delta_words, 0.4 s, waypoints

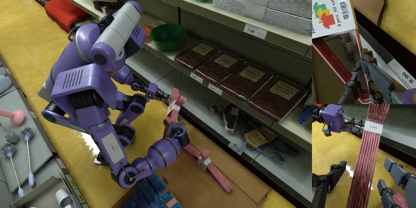R -24 1080 794, -19 56 81, 87 48 -12, 80. L -36 1113 1040, 87 46 -17, -45 88 13, 4. Camera 1340, -9 74 66, 99 11 0

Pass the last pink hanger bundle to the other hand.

R left 3 down 10 away 15 tipnear 1 close 52 L up 1 tipnear 1 close 4
